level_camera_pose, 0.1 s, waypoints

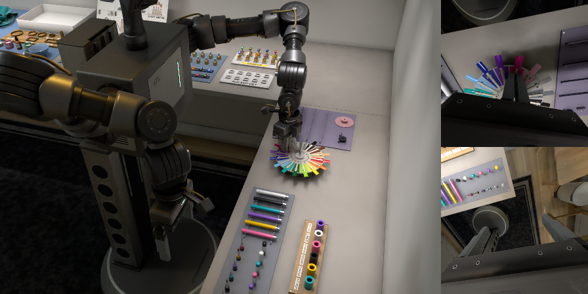R -119 738 612, 0 100 0, -34 0 -94, 110. L 197 970 1177, -1 100 0, 66 0 75, 4. Base. Camera 1023, -2 63 77, 100 3 0
R470685403500600500466500406110 L549742544499600500566500575004 B500500500

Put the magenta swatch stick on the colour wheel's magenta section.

L549743544500600500566500575010
